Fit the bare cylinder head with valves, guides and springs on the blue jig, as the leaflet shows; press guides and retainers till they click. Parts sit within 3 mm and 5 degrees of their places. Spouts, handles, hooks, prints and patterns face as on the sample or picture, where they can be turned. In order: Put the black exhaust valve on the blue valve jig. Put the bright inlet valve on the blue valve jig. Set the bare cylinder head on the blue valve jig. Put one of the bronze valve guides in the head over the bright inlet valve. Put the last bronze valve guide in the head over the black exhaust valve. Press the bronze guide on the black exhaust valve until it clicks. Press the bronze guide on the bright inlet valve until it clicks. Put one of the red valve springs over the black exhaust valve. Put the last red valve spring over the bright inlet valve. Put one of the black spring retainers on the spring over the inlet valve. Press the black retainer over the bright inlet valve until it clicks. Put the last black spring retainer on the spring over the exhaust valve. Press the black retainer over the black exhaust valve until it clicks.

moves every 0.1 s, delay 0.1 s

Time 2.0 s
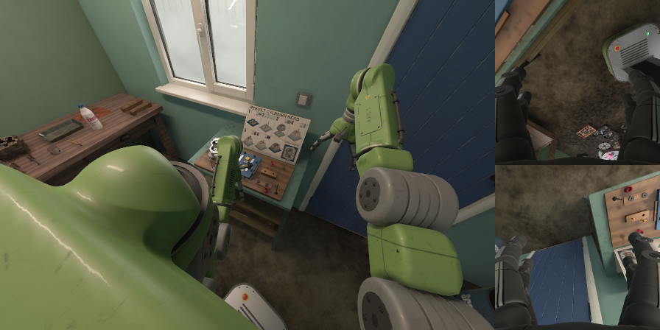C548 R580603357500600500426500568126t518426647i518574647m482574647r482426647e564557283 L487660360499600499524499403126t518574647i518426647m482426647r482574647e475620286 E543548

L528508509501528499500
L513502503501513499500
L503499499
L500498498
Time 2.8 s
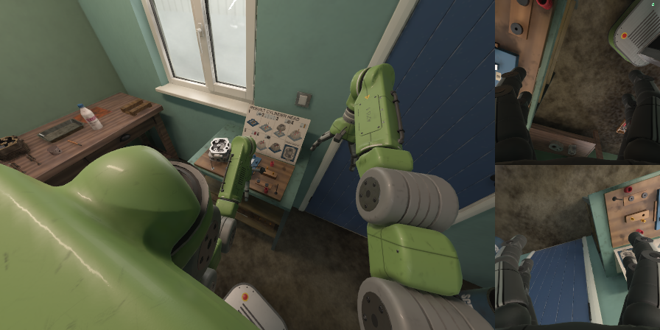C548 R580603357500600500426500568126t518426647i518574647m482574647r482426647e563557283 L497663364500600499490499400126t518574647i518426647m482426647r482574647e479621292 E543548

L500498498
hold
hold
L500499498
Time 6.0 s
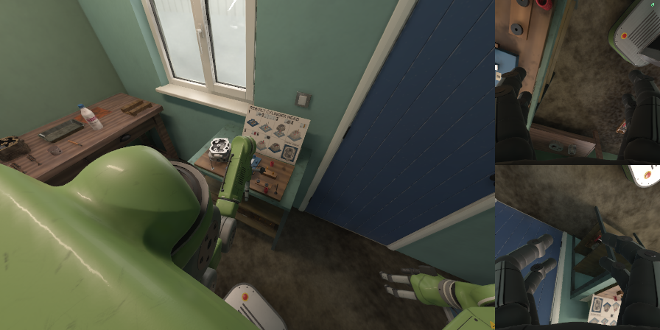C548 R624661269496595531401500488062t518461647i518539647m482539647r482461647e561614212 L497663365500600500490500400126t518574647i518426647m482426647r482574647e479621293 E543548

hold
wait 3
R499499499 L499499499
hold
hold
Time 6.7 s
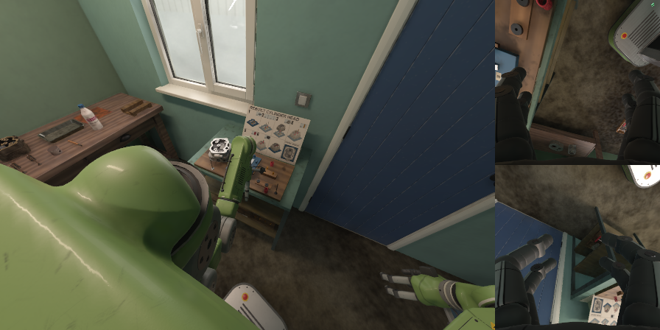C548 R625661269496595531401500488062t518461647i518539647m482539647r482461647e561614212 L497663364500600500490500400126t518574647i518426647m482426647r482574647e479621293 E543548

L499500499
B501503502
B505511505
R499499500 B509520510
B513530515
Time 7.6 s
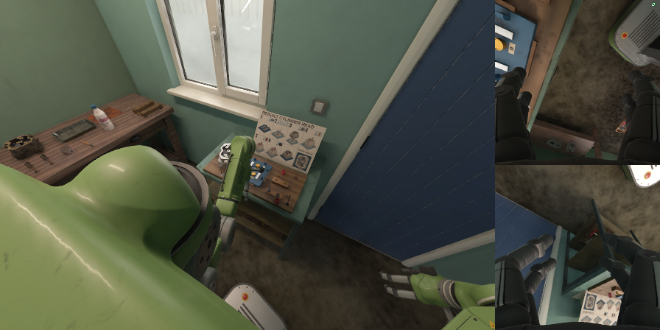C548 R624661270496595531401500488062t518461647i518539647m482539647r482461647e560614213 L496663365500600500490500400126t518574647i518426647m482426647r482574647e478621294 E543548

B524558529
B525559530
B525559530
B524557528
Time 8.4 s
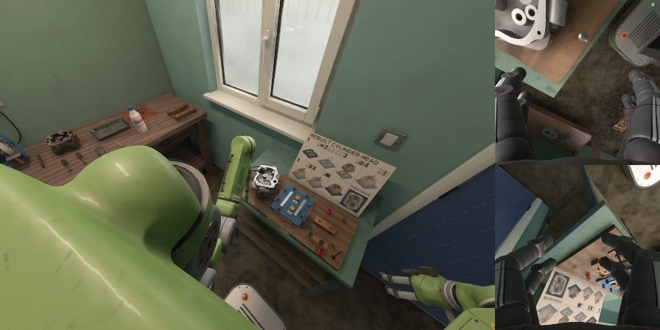C548 R625660268496595530401500488062t518461647i518539647m482539647r482461647e561614210 L497663364500600499490499400126t518574647i518426647m482426647r482574647e479621291 E543548

B511525512
B507515508
hold
hold
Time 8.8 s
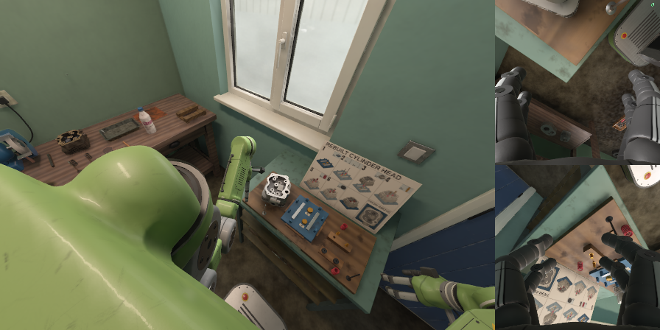C548 R625660268496595530401500488062t518461647i518539647m482539647r482461647e562613210 L497663363500600499490499400126t518574647i518426647m482426647r482574647e479621290 E543548

hold
hold
hold
hold
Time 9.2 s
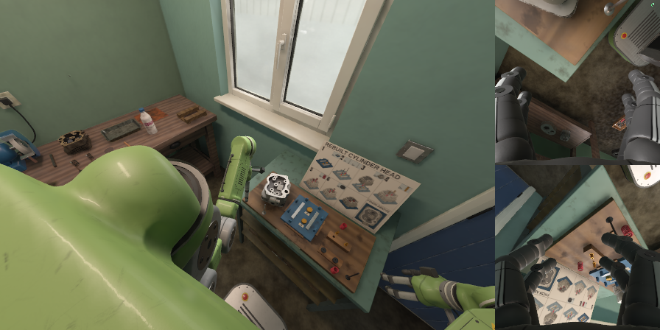C548 R624661270496595531401500488062t518461647i518539647m482539647r482461647e560614213 L496663365500600500490500400126t518574647i518426647m482426647r482574647e478621294 E543548

hold
hold
hold
hold
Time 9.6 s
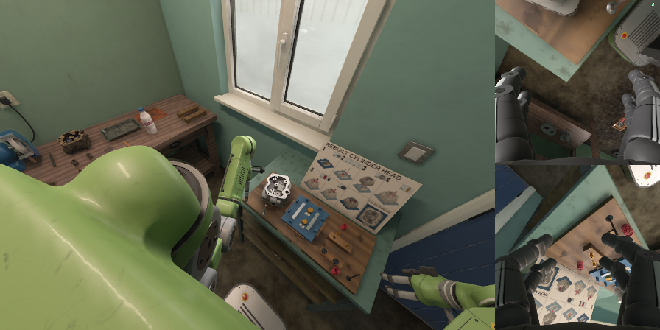C548 R625661269496595531401500488062t518461647i518539647m482539647r482461647e561614211 L497663364500600499490499400126t518574647i518426647m482426647r482574647e479621292 E543548

E498501
E481505
E452513
E419522
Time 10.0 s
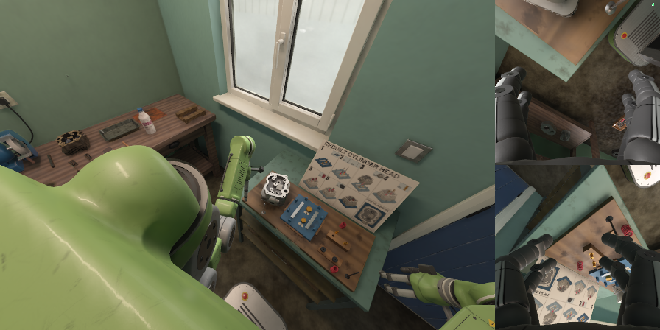C548 R624660272496595531401500486062t518461647i518539647m482539647r482461647e561614213 L494663365500600500492500400126t518574647i518426647m482426647r482574647e477621293 E542548

E395529
E387530
E399527
E430519
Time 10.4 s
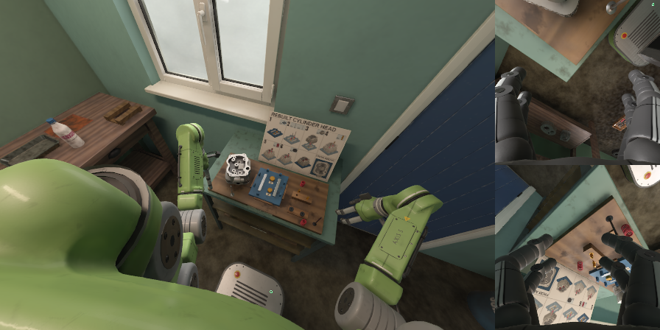C554 R597658317484595527414500449062t518461647i518539647m482539647r482461647e562611239 L442661353500600499531499405126t518574647i518426647m482426647r482574647e454619280 E519554

hold
hold
hold
hold
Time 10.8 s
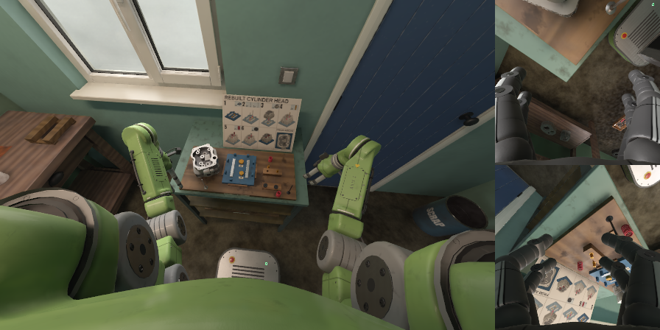C558 R574657339478595522428500430062t518461647i518539647m482539647r482461647e558610255 L414659337500600500553500415126t518574647i518426647m482426647r482574647e444617269 E505558

hold
hold
R499499498t500501500i500499500m500499500r500501500 L501499499500501500500t500499500i500501500m500501500r500499500
R492499496500498500500t500506500i500494500m500494500r500506500 L502499500500506500500t500494500i500506500m500506500r500494500
R484499493500496500500t500512500i500488500m500488500r500512500e495508494 L503499500500513501500t500488500i500512500m500512500r500488500e500498501
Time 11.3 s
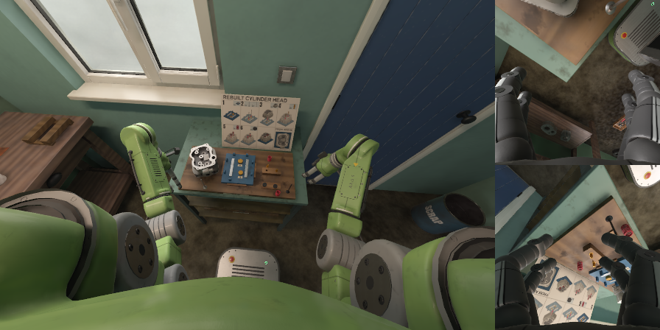C558 R573657339478595522429500430061t518461647i518539647m482539647r482461647e558610255 L414659336500600499552499414126t518573647i518427647m482427647r482573647e444617268 E505558

R473500489500494500500t500512500i500488500m500488500r500512500 L505499501500521502500t500488500i500512500m500512500r500488500
R465499486500493500500t500513500i500488500m500488500r500512500 L507499501500527502500t500491500i500511500m500511500r500489500
R462499485500492500500t500512500i500488500m500488500r500512500 L509498501501531502500t500494500i500511500m500511500r500489500
R465499485500492500500t500506498i500493498m500493498r500507498 L509499501501533502500t500495500i500511500m500511500r500489500
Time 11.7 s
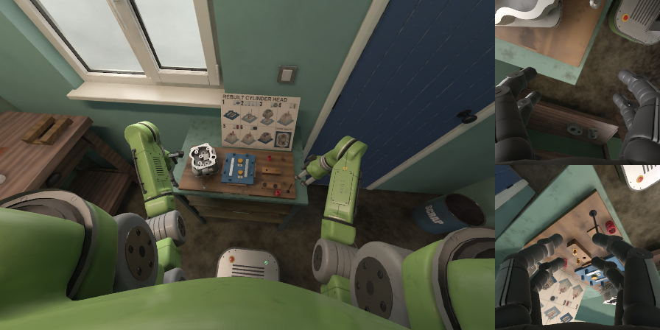C558 R560656334477595520436500423034t518476647i518526647m482526647r482474647e555612250 L417658337497600500520500402103t518560647i518441647m482441647r482559647e445616268 E505558

R474500488500494501500t500517493i500476491m500476491r500524491 L509499501501533503500t500495500i500511500m500511500r500489500
R500502498499500501500t500502500i500497500m500497500r500503500 L501500500500500500500t500494500i500511500m500511500r500489500
Rt500508498i500490497m500490497r500510497 Lt500493500i500511500m500511500r500489500
R500500499500500500500t500515494i500480491m500480491r500520491 Lt500492500i500511500m500511500r500489500
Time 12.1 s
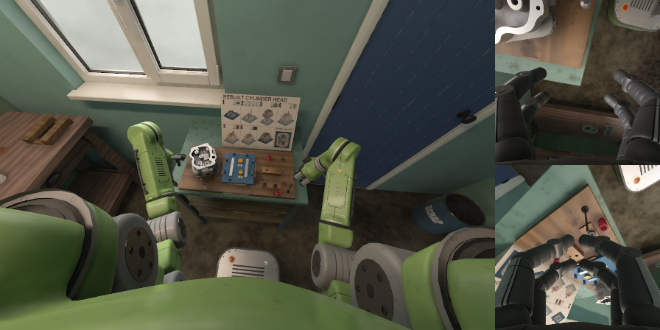C558 R557656333476595520438501422005t518489643i518509642m482509642r482491642e554612248 L418658338497600501509501400086t518554647i518452647m482452647r482548647e446615267 E505558

R500499499t500528484i500463476m500463476r500537476 Lt500491500i500512500m500512500r500488500
Rt500522487i500468479m500468479r500532479 Lt500491500i500512500m500512500r500488500
R500499498i500472481m500471480r500529480 Lt500491500i500512500m500512500r500488500
Rt500519487i500474481m500472480r500528480 Lt500491500i500512500m500512500r500488500
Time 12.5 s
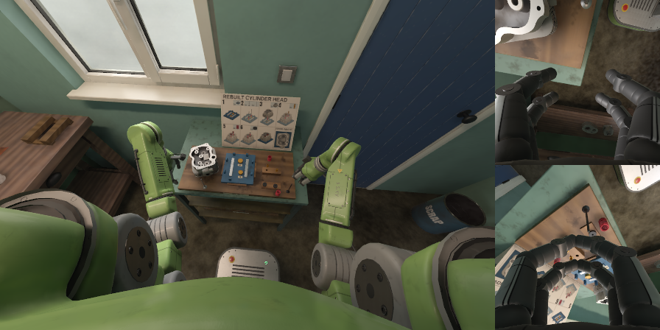C558 R557655333477595520438501422000t518494643i518503640m482505641r482495641e554612248 L418658338497600501509501400059t518543647i518467647m482467647r482533647e446615267 E505558

Rt500518487m500473480r500527480 Lt500488500i500513500m500513500r500487500
Rt500487504i500516506m500515505r500485505 Lt500488500i500511500m500511500r500489500
Rt500486504i500517506 L500499499t500487500i500506500m500506500r500494500
Rm500515505r500485505 Lt500487500i500504500m500504500r500496500
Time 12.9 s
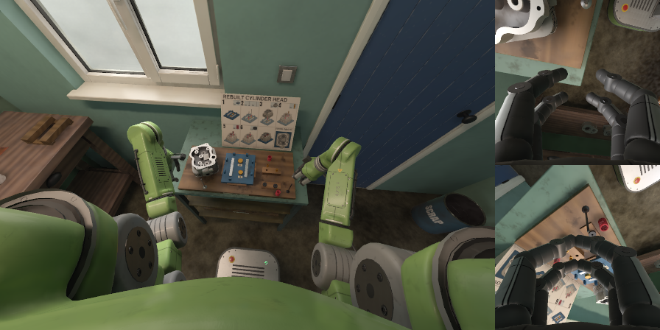C558 R557655333476595520438501422000t518490643i518505642m482507642r482493642e554612248 L418658338497600501509501400032t518529647i518481647m482481647r482519647e446615267 E505558

Rt500494502i500510503 Lt500495499i500508498m500508498r500492498
Ri500503501m500503501r500497501 Lt500486494i500523490m500523490r500477490
Rt500501500m500500501r500500501e500504501 Lt500496500i500500499m500500499r500500499
Ri500499500e500514502 Lt500491498i500507497m500507497r500493497
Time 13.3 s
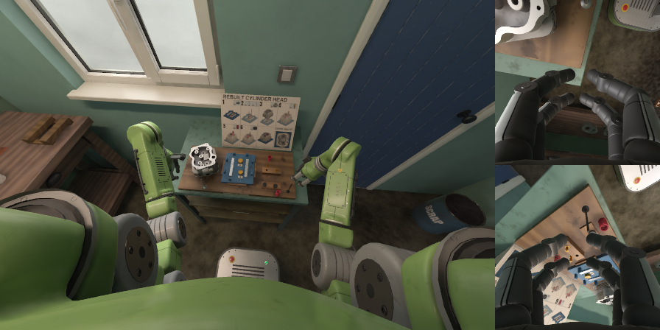C558 R557655333476595520438501422023t518480646i518519647m482520646r482480646e554612248 L418658338497600501509501400006t518516644i518494643m482493643r482507643e446615267 E505558

Rm500498500r500502500 Lt500503503i500487505m500490504r500510504
Rt500501500 Li500492503
Ri500499500 Lm500492503r500508503
Rt500501500i500499500
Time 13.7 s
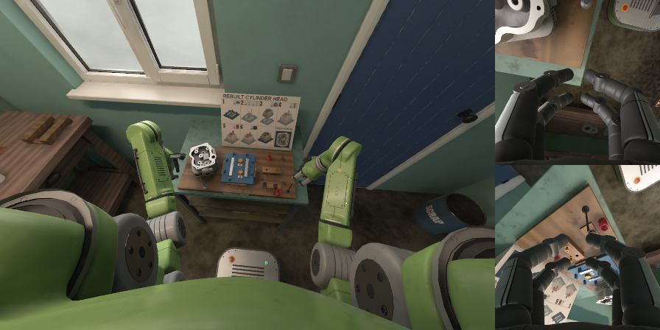C558 R557655333476595520438501422021t518481646i518519647m482518647r482482647e554613248 L418657338497600501509501400014t518516646i518485646m482486646r482514646e445615267 E505558

hold
Rt500501500i500499500m500499500r500501500
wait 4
R499500499
R496501497500499500500
R493501496500498500500
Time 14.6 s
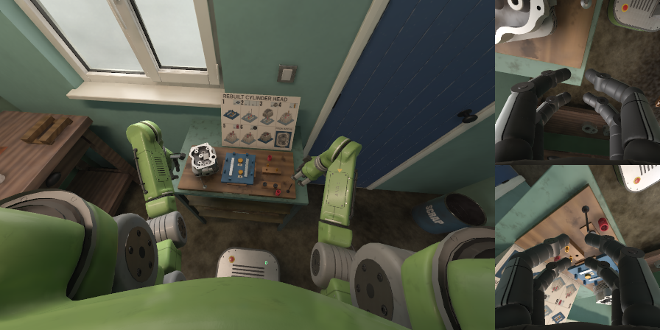C558 R557655333476595520438501422019t518483646i518517647m482517647r482483647e554613248 L418657338497600501509501400017t518517647i518484646m482484647r482516647e446615267 E505558

R490501495499497500500
R489501494499497500500
R489500494500497500500
R490498495
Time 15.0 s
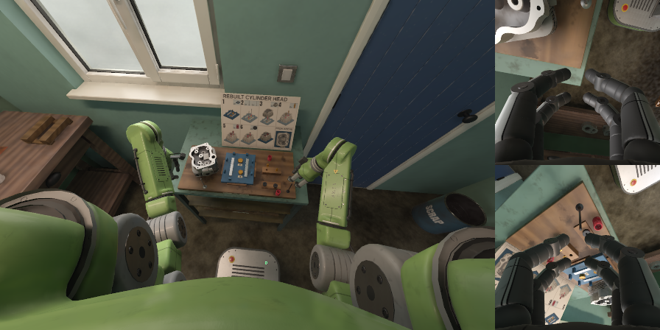C558 R553655332476595518441500419019t518483646i518517647m482517647r482483647e553613247 L418657338497600501509501400017t518517647i518484646m482484647r482516647e446615267 E505558

R493498496500499501500
hold
Re501533509
Re501533509
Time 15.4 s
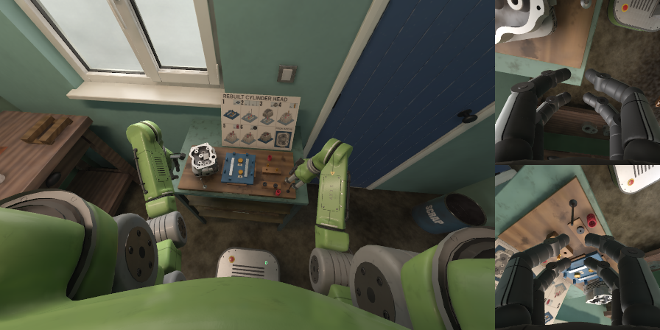C558 R550655330475595517442500418019t518483646i518517647m482517647r482483647e553614246 L418657338497600501509501400017t518517647i518484646m482484647r482516647e446615267 E505558

Re501534509
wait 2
R499509502501500500500e500498499
R499518505
R499524505
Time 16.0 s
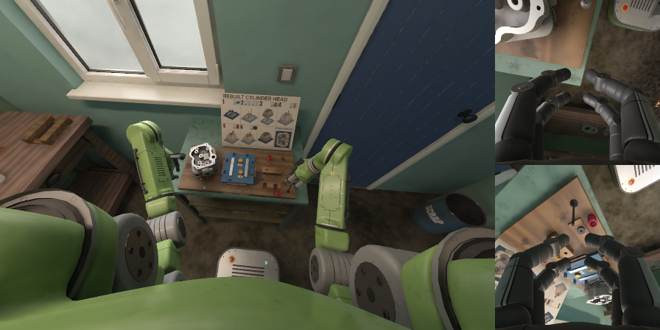C558 R550657331475595518442500418019t518483646i518517647m482517647r482483647e553614246 L418658338497600501509501400017t518517647i518484646m482484647r482516647e446615267 E505558

R499526505
R499525503
R500522500
R500518498
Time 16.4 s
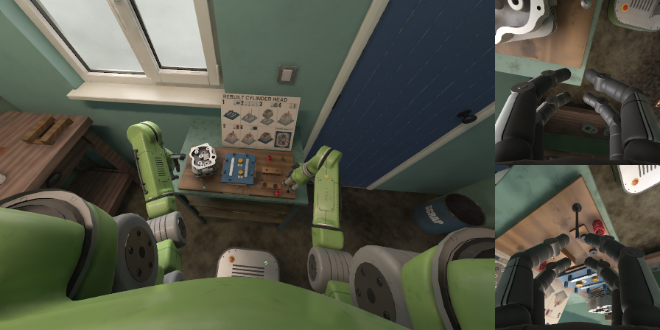C558 R549668333475595518442500418018t518483646i518517647m482517647r482483647e553617246 L418658338497600501509501400017t518517647i518484646m482484647r482516647e446615267 E505558

R500515498
R500508499
hold
hold
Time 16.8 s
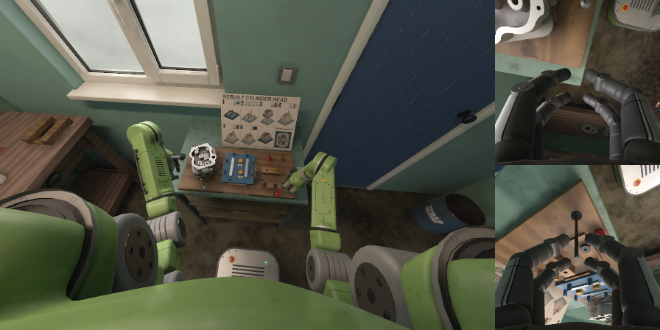C558 R549675333475595518442500418018t518483646i518517647m482517647r482483647e553620246 L418658338497600501509501400017t518517647i518484646m482484647r482516647e446615267 E505558

hold
R501501499t500504500i500495500m500495500r500505500
hold
R501501499i500495500m500495500r500505500
Rt500504500i500495500m500495500r500505500
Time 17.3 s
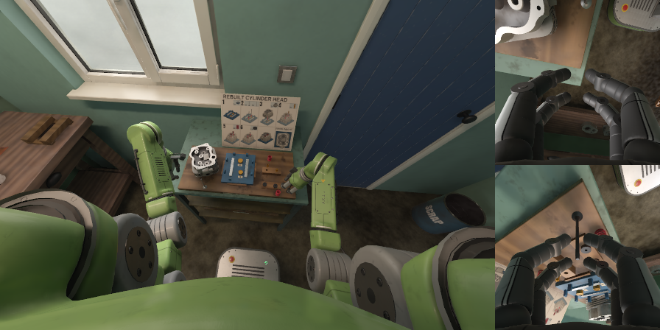C558 R549675333475595518442500418013t518486646i518514647m482514647r482486647e553620246 L418658338497600501509501400017t518517647i518484646m482484647r482516647e446615267 E505558

Rt500504500i500495500m500495500r500505500
Ri500495500m500495500r500505500
Rt500504501i500495500m500495500r500505500
Rt500504501i500495500m500495500r500505500
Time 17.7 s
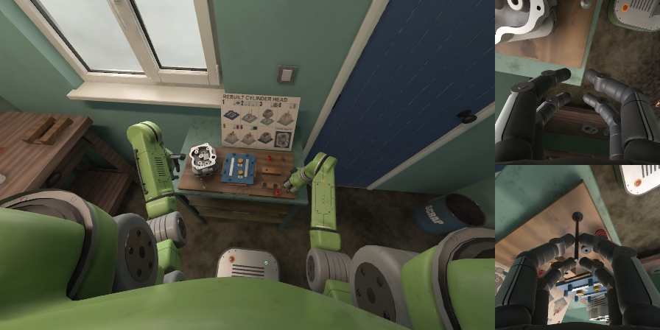C558 R549676333475595518442500418004t518490646i518509647m482509647r482491647e553620246 L418658338497600501509501400017t518517647i518484646m482484647r482516647e446615267 E505558

Rt500502499i500496498m500497498r500503498
Rt500501498
Rm500498498r500502498
hold
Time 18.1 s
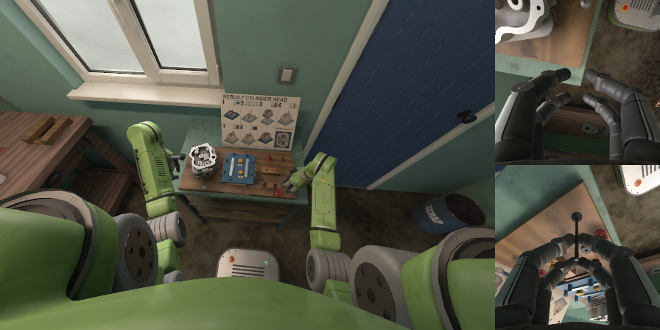C558 R549675333475595518442500418002t518490647i518508647m482507646r482493646e553620246 L418658338497600501509501400017t518517647i518484646m482484647r482516647e446615267 E505558

R500499499
hold
Rt500503499i500496499m500496499r500504499e500494500
R498497500t500504498i500495498m500495498r500505498
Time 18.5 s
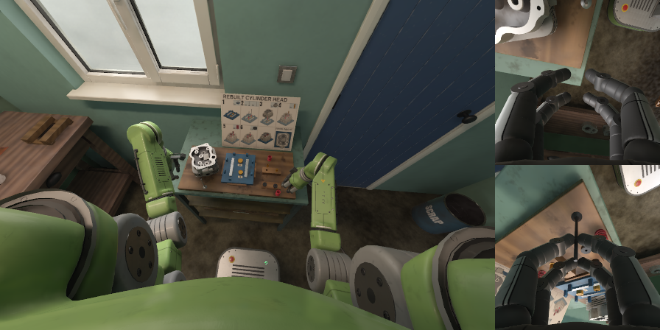C558 R549676333475595518442500418002t518490646i518508646m482507646r482493646e553620246 L418658338497600501509501400017t518517647i518484646m482484647r482516647e446615267 E505558

R494494501
R488489504i500494498m500495498r500505498
R481485507t500504499
R472485509
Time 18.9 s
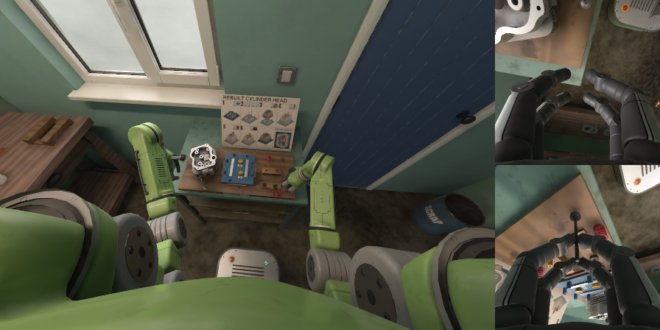C558 R546674334475595518442500418001t518490646i518508646m482506646r482494646e552619247 L418659338497600501509501400017t518517647i518484646m482484647r482516647e446616267 E505558

R465486511
R460489514
R457491515
R456492515
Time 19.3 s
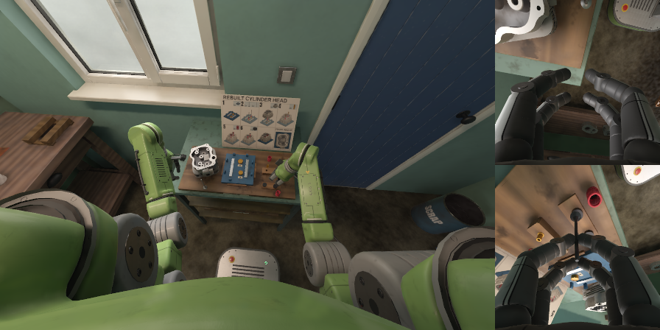C558 R532669340475595518442500418001t518491646i518508647m482506646r482494646e551618252 L418659338497600501509501400017t518517647i518484646m482484647r482516647e446616267 E505558

R456492515
R456494515
R457496515
R458498514
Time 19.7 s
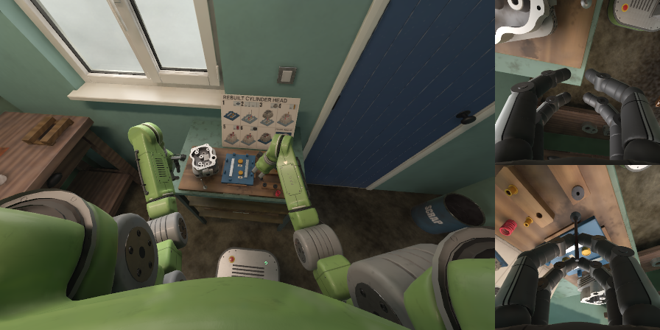C558 R512666347475595518442500418001t518491646i518508647m482506646r482494646e546617261 L418659337497600501509501400017t518517647i518484646m482484647r482516647e446616267 E505558

R461501513
R468503511
R475504508
R484504505
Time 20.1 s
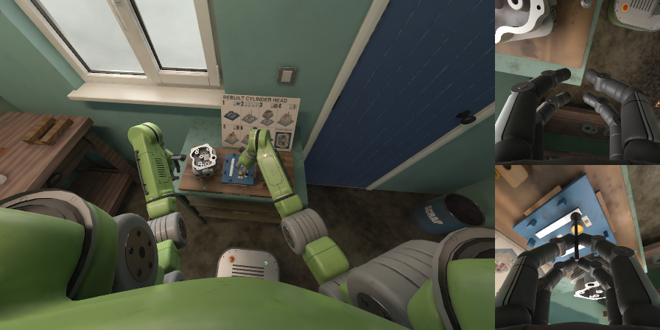C558 R495666353475595518442500418001t518491646i518508647m482506646r482494646e539616270 L418659337497600501509501400017t518517647i518484646m482484647r482516647e446616267 E505558

R493502502
R498501500
hold
hold
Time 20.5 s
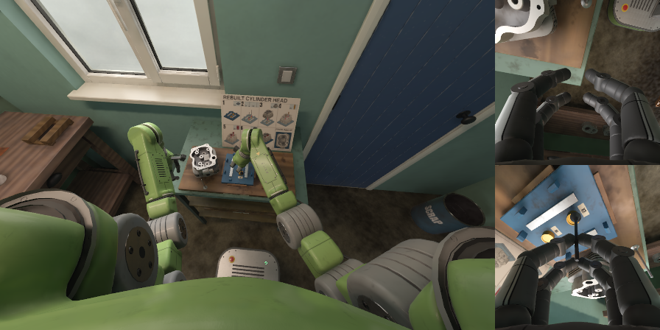C558 R490668354475595518442500418001t518491646i518508647m482506646r482494646e537616273 L418659337497600501509501400017t518517647i518484646m482484647r482516647e446616267 E505558

hold
hold
hold
R502499499
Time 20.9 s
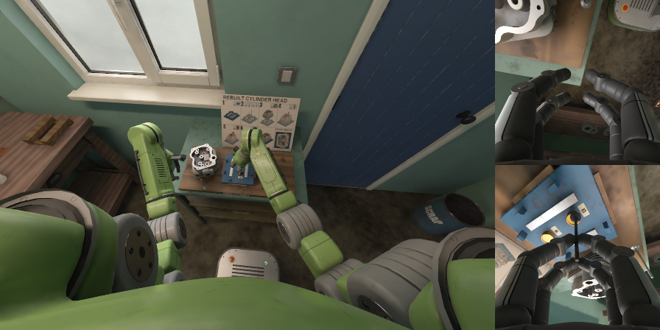C558 R490668355475595518442500418001t518491646i518508647m482506646r482494646e537616273 L418659337497600501509501400017t518517647i518484646m482484647r482516647e446616267 E505558

hold
hold
hold
R500500500
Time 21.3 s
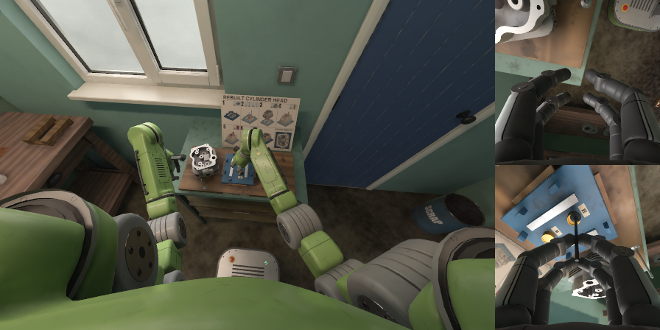C558 R490668355475595518442500418001t518491646i518508647m482506646r482494646e537616273 L418659337497600501509501400017t518517647i518484646m482484647r482516647e446616267 E505558

R499501502
R498502503
R498503504
R498502503
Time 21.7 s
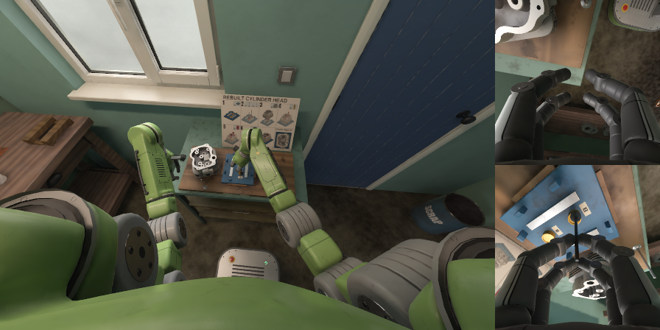C558 R489669356475595518442500418001t518491646i518508647m482506646r482494646e536615274 L418659337497600501509501400017t518517647i518484646m482484647r482516647e446616267 E505558

R499501502
hold
hold
hold
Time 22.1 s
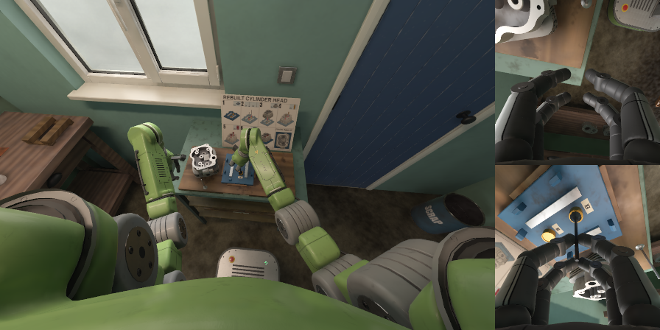C558 R489670357475595518442500418001t518491646i518508647m482506646r482494646e536615275 L418659337497600501509501400017t518517647i518484646m482484647r482516647e446616267 E505558

R500501499
R500502499
hold
R501500499
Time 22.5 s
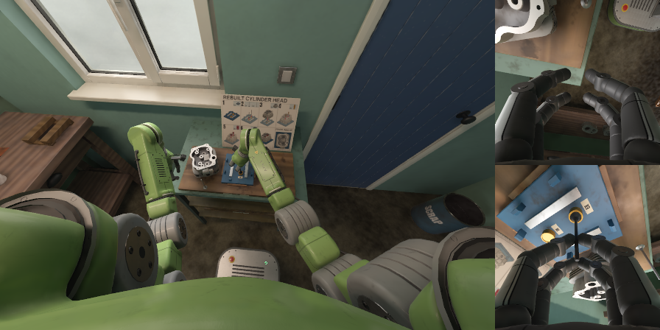C558 R488670357475595518442500418001t518491646i518508647m482506646r482494646e535615275 L418659337497600501509501400017t518517647i518484646m482484647r482516647e446616267 E505558

hold
hold
R502500499t500503499i500496498m500496499r500504499 L503500499500506501500
Rt500501499i500498499m500499499r500501499 L506500500501513501500
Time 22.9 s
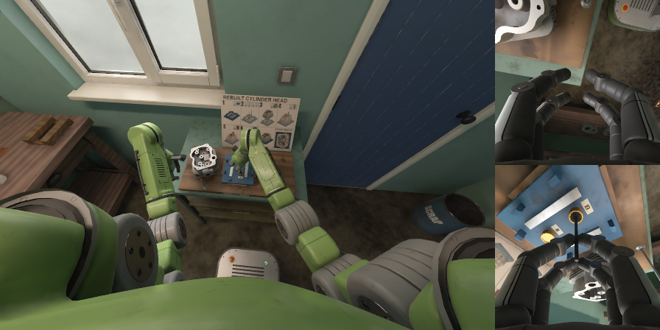C558 R488670357475595518442500418001t518491646i518508647m482506646r482494646e535616275 L418659337497600501509501400017t518517647i518484646m482484647r482516647e446616267 E505558

Rt500499500i500501500m500501500r500499500 L509500501501520502500
R501497499i500501500r500499500 L511501501501526503500
R501489499t500498500i500502500m500502500r500498500 L512501501502530503500
R502479499t500497500i500503500m500503500r500497500 L512501501502531502500
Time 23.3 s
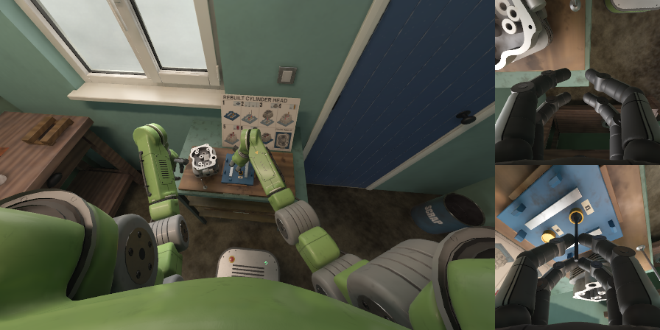C558 R489671357475595518442500418003t518490646i518508647m482507646r482493646e536616275 L420660338495600503485502401017t518517647i518484646m482484647r482516647e448616265 E505558

R508474499501502500500t500495500i500506500m500506500r500494500 L513501500502531502500
R517475500501505501500t500497500m500506500r500494500e507493497 L514501500502531502500
R531490501501510502500t500498500e513500491 L514501499503531502500
R545509502502513501500m500503500r500497500e517509486 L514502499503532502500
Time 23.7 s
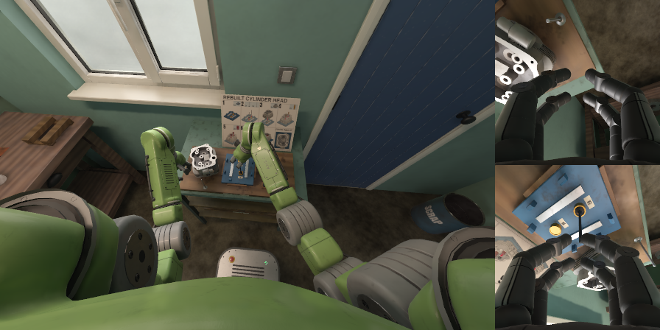C558 R492661357475595520439501420012t518485646i518513647m482512646r482488646e537614274 L426661339494599509437503422017t518517647i518484646m482484647r482516647e450617261 E505558

R550519502502514501500e518514484 L514502498503532502500
R550519503502515502500e517512485 L514500499504531501500
R550520502502515502500 L514502499504531501500
R548519502502515501500 L514502498503531501500
